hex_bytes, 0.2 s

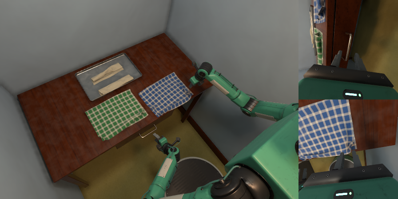R 401 1066 729, -7 99 11, 83 0 56, 26. L 156 1238 397, -45 58 68, 33 82 -47, 41. Base. Camera 1996, 8 87 49, 100 -9 0

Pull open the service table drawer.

800800800800800800C3F7FF80680C800800800A0D800800800
